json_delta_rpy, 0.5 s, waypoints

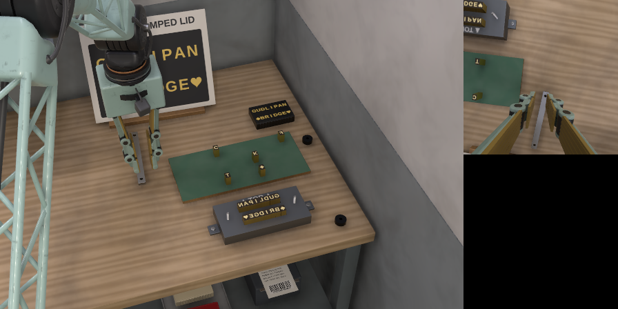R 723 402 68, 1 -2 -100, -79 61 -2, 27. Base. Camera 30 -366 1077, 57 43 -70, 59 -81 -1

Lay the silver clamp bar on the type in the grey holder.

{"arm": {"position": {"x": -3.8, "y": 14.1, "z": -25.3}, "rotation": {"roll": 1.0, "pitch": 0.2, "yaw": -4.2}}, "base": {"forward": 0.0, "left": 0.1, "turn_left": 0.0}}
